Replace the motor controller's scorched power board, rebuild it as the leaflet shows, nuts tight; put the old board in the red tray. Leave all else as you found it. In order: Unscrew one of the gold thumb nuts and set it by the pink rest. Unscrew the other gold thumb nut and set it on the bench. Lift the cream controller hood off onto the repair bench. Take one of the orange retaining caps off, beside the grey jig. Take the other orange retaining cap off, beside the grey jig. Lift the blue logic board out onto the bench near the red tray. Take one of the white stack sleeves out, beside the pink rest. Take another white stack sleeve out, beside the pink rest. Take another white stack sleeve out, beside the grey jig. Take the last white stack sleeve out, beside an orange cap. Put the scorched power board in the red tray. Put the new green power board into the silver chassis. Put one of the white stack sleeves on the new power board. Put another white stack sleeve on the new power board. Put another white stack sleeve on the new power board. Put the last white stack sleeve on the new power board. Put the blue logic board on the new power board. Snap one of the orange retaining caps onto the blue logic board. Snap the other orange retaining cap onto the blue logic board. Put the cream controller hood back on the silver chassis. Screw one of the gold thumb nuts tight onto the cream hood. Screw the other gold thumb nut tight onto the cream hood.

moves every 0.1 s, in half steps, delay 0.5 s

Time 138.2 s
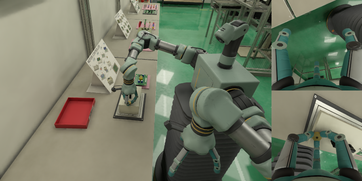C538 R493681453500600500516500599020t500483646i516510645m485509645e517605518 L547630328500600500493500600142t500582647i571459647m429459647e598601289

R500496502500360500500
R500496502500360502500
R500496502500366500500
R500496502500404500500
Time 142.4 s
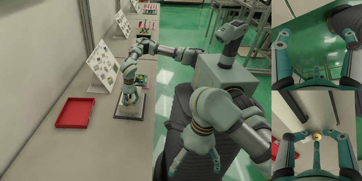C538 R493681453500600500533500406038t500473646i523514647m476513647e516617520 L547630328500600500493500600142t500582647i571459647m429459647e598601289

hold
Rt500504500i496497500m504498500
Rt500510500i495497500m505497500
Rt500505500m505497500
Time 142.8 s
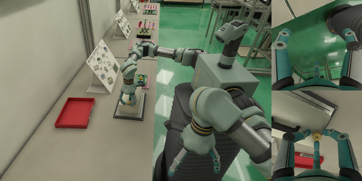C538 R493681454500600500473500404038t500473646i523514647m476513647e516621520 L547630328500600500493500600142t500582647i571459647m429459647e598601289

Rt500505500i495497500m505497500
Rt500502499i497498498m503498498
Rt500510496i488493494m513493494
Rt500518491i478487486m522487486
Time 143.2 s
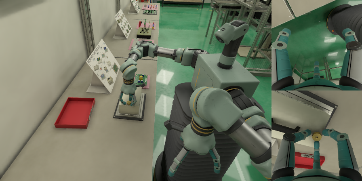C538 R493681453500600500472500404034t500475646i522513647m478513647e516621520 L547630328500600500493500600142t500582647i571459647m429459647e598601289

Rt500523488i473484482m528484481
R502496502498494500500t500522488i473485482
R502496502498456500500
R502496502500410500500m526484482
R502496502500376502500m526485482
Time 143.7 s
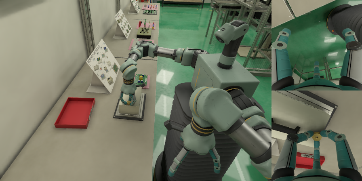C538 R493681454500600500472501404023t500481646i517510646m483510646e516621520 L547630328500600500493500600142t500582647i571459647m429459647e598601289

R502496502500362502500
R502496502500360500500
R502496502500360500500i476484483m528487482
R502496502500360500500
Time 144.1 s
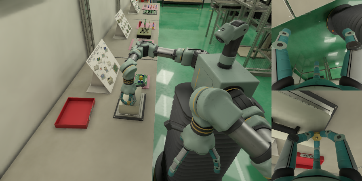C538 R493681454500600500478500403020t500483646i515509645m484509646e516621520 L547630328500600500493500600142t500582647i571459647m429459647e598601289

R502496502500358500500
R502496502500358500500
R502496502500358500500
R502496502500360500500
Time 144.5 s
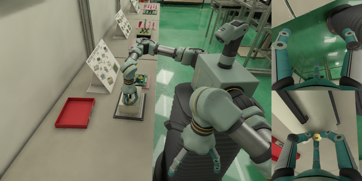C538 R493681454500600500550500413020t500483646i514510645m483508646e516616520 L547630328500600500493500600142t500582647i571459647m429459647e598601289

R502496502500360500500i476483483m528487482
R502496502500360500500
R502496502500358500500
R503496504500358500500
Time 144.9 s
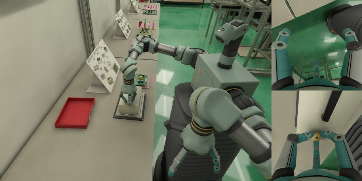C538 R493681454500600500597500477020t500483646i515510645m483508646e516611519 L547630328500600500493500600142t500582647i571459647m429459647e598601289

R503496504500358500500
R503496504500358500500
R503496504500360500500
R503496504500360500500
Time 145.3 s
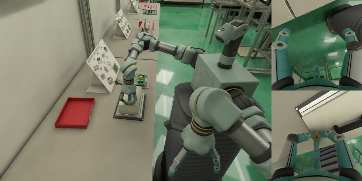C538 R493681453500600500583500556020t500483646i515509645m484509646e517607519 L547630328500600500493500600142t500582647i571459647m429459647e598601289

R503496504500360500500
R503496504500358500500
R503496504500358500500
R503496504500358500500
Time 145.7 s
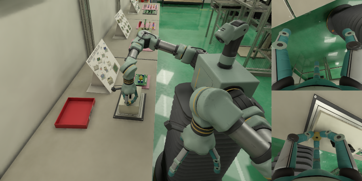C538 R493681453500600500515500599020t500483646i515509646m484509646e517604518 L547630328500600500493500600142t500582647i571459647m429459647e598601289

R503496504500358500500
R502496502500358500500
R500496502500366500500
R500496502500404500500
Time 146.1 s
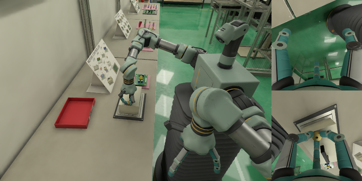C538 R493681453500600500438500579020t500483646i516509646m484509646e517601517 L547630328500600500493500600142t500582647i571459647m429459647e598601289

hold
hold
hold
hold
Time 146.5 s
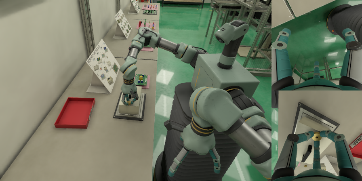C538 R493681453500600500400500508020t500483646i516509646m484509646e518599516 L547630328500600500493500600142t500582647i571459647m429459647e598601289

Rt500517491i481487488m521490488
R502496502500502502500t500506498i493495497m507496497
Rt500499500i501500500m499500500
R502496502500510502500t500498500i502501500m498501500
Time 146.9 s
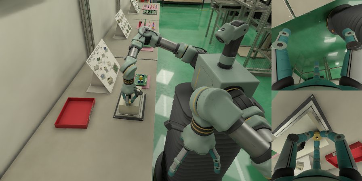C538 R493681453500600500406500467020t500483646i516509646m484509646e518598515 L547630328500600500493500600142t500582647i571459647m429459647e598601289

R502496502500548500500t500497499i502502499m498502499
R502498502498590500500t500497499i503502499m497502499
R502498502498624500500t500494500i505503500m496503500
R503498504498636500500m496503501
R503498504500640500500i503502501m497502501
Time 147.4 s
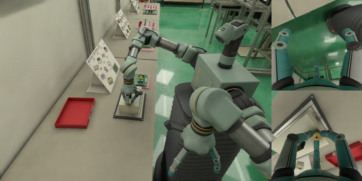C538 R493681453500600500405500468023t500480647i517510646m482509646e518598515 L547630328500600500493500600142t500582647i571459647m429459647e598601289

R503498504500640500500e496514499
R502498502500642500500
R502498502498642500500
R502498502498640500500
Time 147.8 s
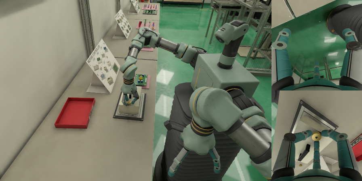C538 R493680453500600500402500517033t500475646i521512646m479512646e518599516 L547630328500600500493500600142t500582647i571459647m429459647e598601289

R502498502498640500500
R502498502500640500500
R502498502500642500500
R502498502500640500500
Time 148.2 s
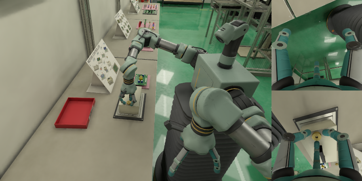C538 R493680453500600500446499584037t500473646i523513646m477513646e517601516 L547630328500600500493500600142t500582647i571459647m429459647e598601289

R502498502500640500500
R503498504500640500500e499514504
R503498504500640500500
R503496504500640500500
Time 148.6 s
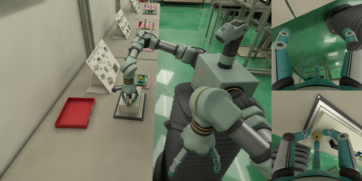C538 R493680453500600500524500597037t500473646i523513646m477513646e517604518 L547630328500600500493500600142t500582647i571459647m429459647e598601289

R502498502500640500500
R502498502500642500500
R502498502500642500500
R502498502500642500500
